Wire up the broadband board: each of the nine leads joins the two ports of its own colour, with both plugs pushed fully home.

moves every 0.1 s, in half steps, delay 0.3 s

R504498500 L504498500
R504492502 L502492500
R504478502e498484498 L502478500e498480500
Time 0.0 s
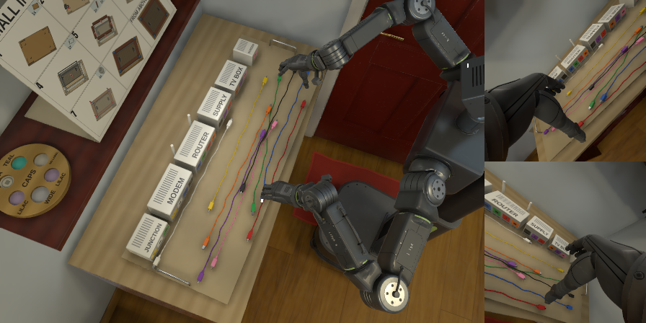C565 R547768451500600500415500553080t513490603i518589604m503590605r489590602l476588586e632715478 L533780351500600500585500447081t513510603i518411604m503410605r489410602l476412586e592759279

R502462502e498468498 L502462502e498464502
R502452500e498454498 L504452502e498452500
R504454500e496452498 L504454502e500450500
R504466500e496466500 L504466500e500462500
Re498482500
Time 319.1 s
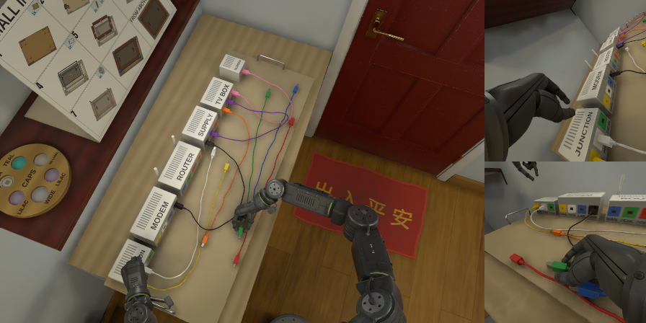C565 R503839342485570431402500521007t513526604i513555605m505536562r492534556l482533550e594790332 L426802306486588545526547416004t513473605i513449605m506463562r492466555l482467550e438749196

Rt500501500i500499500
Rt501506498i501495498m500500499r500500499l500500499
Rt501510496i502491497m500500497r500500497l500500498
Rt501512496i502489497
Rm500500497l501500498
Ri501489496m500500497r500500498l501500498
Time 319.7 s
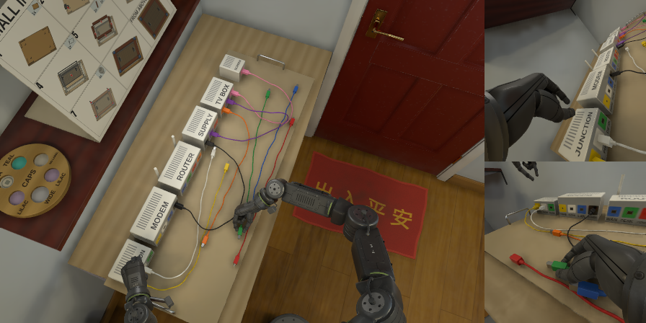C565 R503839342485570431402500521002t513529605i513552605m505536562r492534555l482533549e594790332 L426802306486588545526547416004t513473605i513449605m506463562r492466555l482467550e438749196

R500498496r500500498
R497490484m500500497r500500498l500500498
R494480470
R493464456m500500497r500500498l500500498
R491452450498502500500
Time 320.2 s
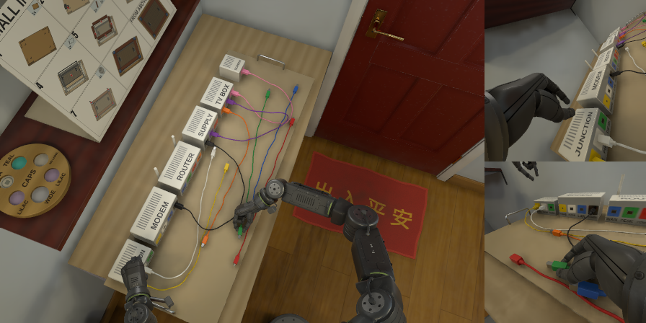C565 R503839342485570431402500521001t513530604i513552605m505537557r492533551l483533546e594790332 L426802306486588545526547416004t513473605i513449605m506463562r492466555l482467550e438749196

R494452458492506496500
R496460470484514493500m500501498r500501498l500501499
R499466482477520489500e509478510
R499466486473524486500e510478507
R499464490471526486500e510478507
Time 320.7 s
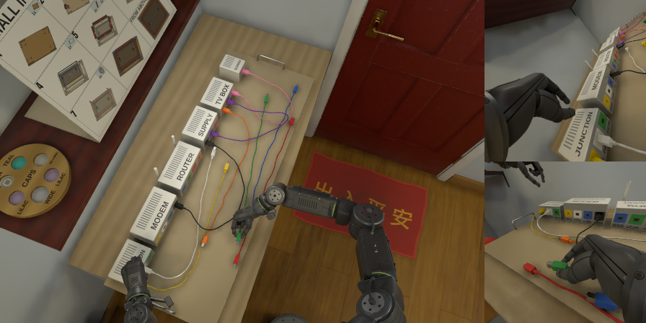C565 R501832334484569430403501523001t513530604i513552605m505537554r492533549l482533544e599787333 L426802306486588545526547416004t513473605i513449605m506463562r492466555l482467550e438749196

R501464490471526486500
R502466494473524488500r499501499l500501499
R502470496475520487500
R502478498
hold
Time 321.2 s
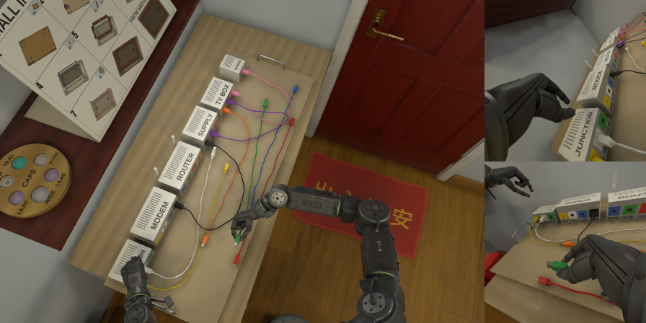C565 R501825332477557421409517538002t513530604i513552605m505538552r492534548l482534544e602782334 L426802306486588545526547416004t513473605i513449605m506463562r492466555l482467550e438749196

hold
hold
hold
R490500475494506496500t502518493i503483494m500500501r500501500 L494502502
R479500449486514495500t503524489i504477490 L484506507
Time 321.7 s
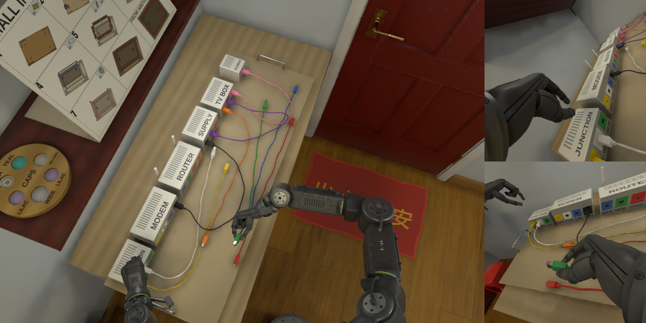C565 R501821332474551418413524542002t513530604i513552605m505538552r491535547l482535543e603781334 L426802306486588545526547416004t513473605i513449605m506463562r492466555l482467550e438749196

R465502422477522491500t503525488i504476489 L475514514
R457502408473526490500i504476489 L469520516
R452502405469528486500m500500499 L465526516
R448502407467530486500 L465534518
R447502415465532486500e456500509 L467544516
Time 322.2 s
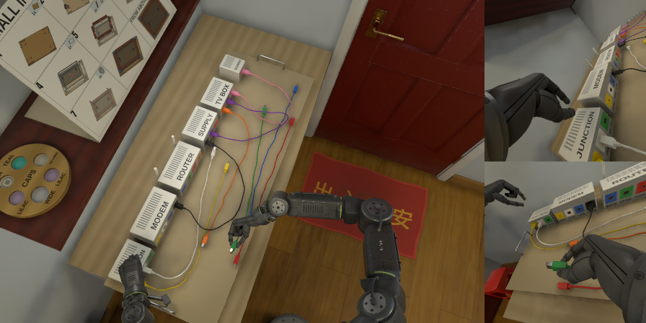C565 R496822321468543416419533548001t511531604i515551605m505538553r491536547l482535543e602782334 L422804308486588545526547416004t513473605i513449605m506463562r492466555l482467550e438750199

R446500425465532486500 L471552516
R446498437465532486500 L477556509
R447498447465532486500 L482554507
R446498459465532486500 L488550503
R444498469463532484500 L494544502
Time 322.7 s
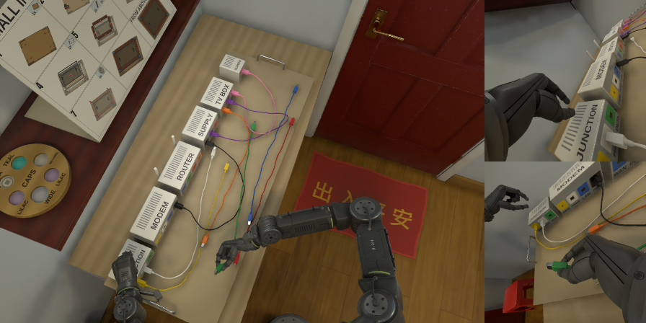C565 R484822305453527416435553554001t511532604i513552605m505538552r491536547l482535543e594782335 L416814312487588545526547416004t513473605i513449605m506463562r492466555l482467550e439758204

R445498481463534484500 L498538500
R443496491465534484500 L500532500
R444496503465534486500 L500524498
R441496514465532486500 L500524500
R439498524465532486500 Lt499507502
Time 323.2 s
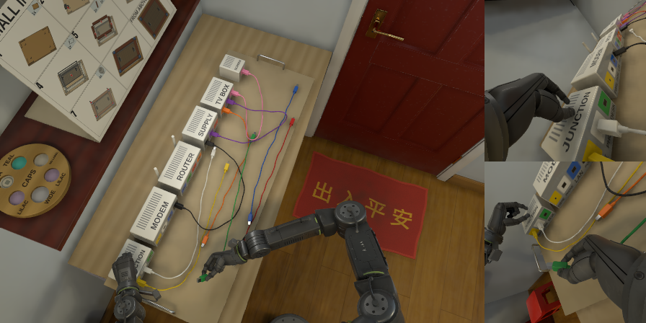C565 R472821299436513424454573551001t511532604i513552605m505538552r491536547l482535543e584788333 L414822313486588545526547416000t513469604i513449605m506463562r492466555l482467550e441766206

R442500527465532484500 Lt499511503
R444500527465534484500 L500514502498500500500t499514504
R448504527465534484500 Lt499517504
R449506525465532484500e455510483 Lt498519504
R451510525465532486500e455508483 Lt498521505
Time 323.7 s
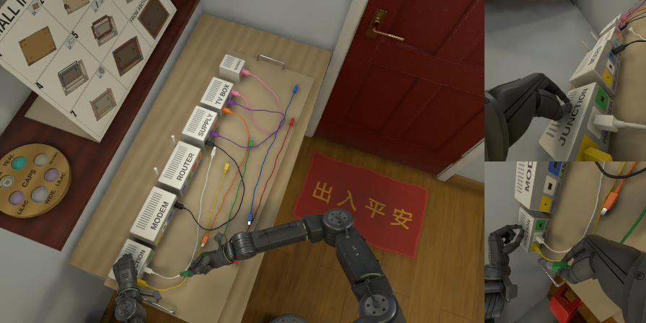C565 R459820303421503439473588539001t511532604i513552605m505538552r491536547l482535543e574793329 L414823313486588545526547416000t514462601i513449605m506463562r492466555l482467550e441767207

R453512523467532486500 Lt498522505
R455516521467532486500 Lt498524505
R459518518467532486500 Lt498526505
R463522516469530486500 Lt498527505
R461530516477522489500 Lt498529505
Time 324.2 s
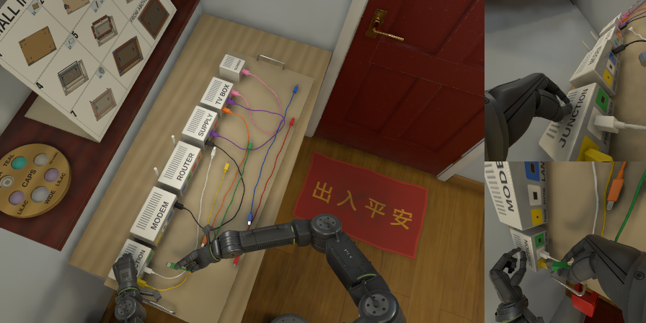C565 R449822309409499458489597520001t511532604i513552605m505538552r491536547l482535543e565795326 L414823313486588545526547416000t513464601i513449605m506463562r492466555l482467550e441767207

R457536519486514493500 Lt498530505
R459542518 Lt498531504
R467540516 Lt498533504
R479528511
Lt498534503
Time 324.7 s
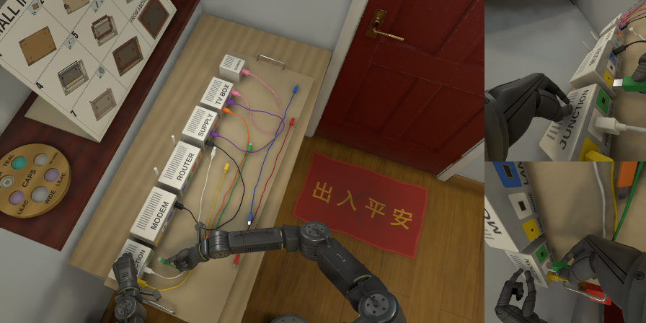C565 R440828313404500471498600506001t511532604i513552605m505538552r491536547l482535543e556797320 L414823313486588545526547416000t513465602i513449605m506463562r492466555l482467550e441767207

Lt498535503
Lt498536502
Lt498536502
Lt498537502
Lt498537502
hold
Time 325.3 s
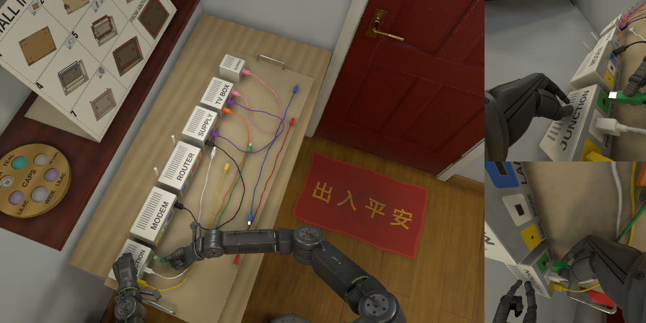C565 R437832315404500472498600505001t511532604i513552605m505538552r491536547l482535543e553798318 L414822313486588546526548416000t513467603i513449605m506463562r492466555l482467550e441767207

R498502500 Lt499537501
Lt499537502
Lt499536502
R498500500 Lt499536502
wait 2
Lt499537503
R498500500496498496500 L502520496t499537503
R496500500490496493500 Lt499538502
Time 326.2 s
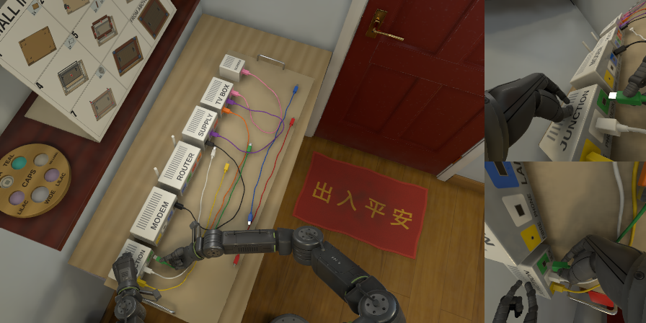C565 R437832315404500472498600505001t511532604i513552605m505538552r491536547l482535543e553798318 L414823314486588545526548416000t513467602i513449605m506463562r492466555l482467550e441767207

R492500502483492487500 L502524496t499538502
R490500503481488485500
R490498503479486485500 L502524496
R490500503479488485500
R490498503481490487500
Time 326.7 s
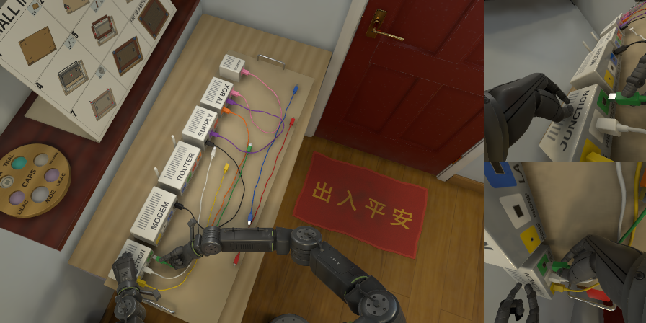C565 R436832315405503468504600498001t511532604i513552605m505538552r491536547l482535543e550796317 L414823313486588546526548416000t513467602i513449605m506463562r492466555l482467550e441767207

R490500503 Lt499539502
R492500502
R492500502
R492500502
R492500504
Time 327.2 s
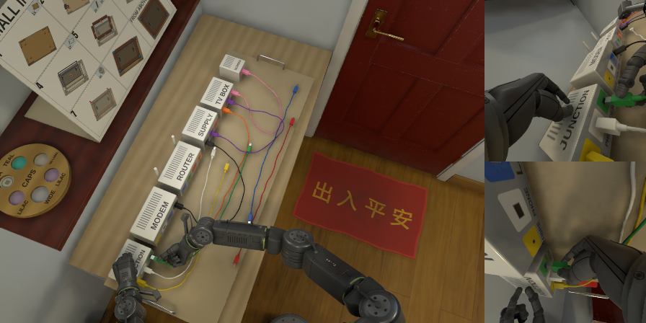C565 R435832316408507462512598487001t511532604i513552605m505538552r491536547l482535543e543793315 L414823313486588546526548416000t513466602i513449605m506463562r492466555l482467550e441767207

R492500502 Lt500539502
hold
hold
hold
hold
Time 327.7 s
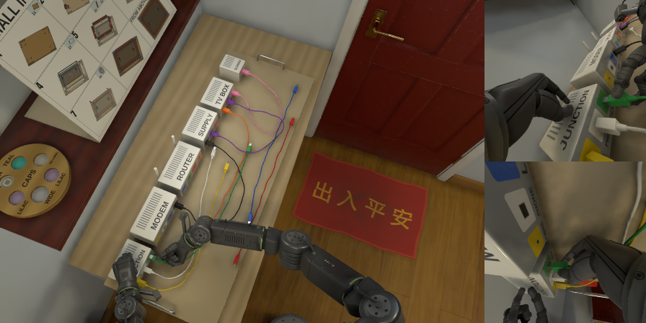C565 R434832316408507461513598487000t510532603i513552605m505538552r491536547l482535543e541792314 L414823313486588546526548416000t514466602i513449605m506463562r492466555l482467550e441767207

R498500500
R498500500498500500500
R496500500492500496500 L502524498
R496500500484500493500
R494500502483502491500
R492500502489500491500
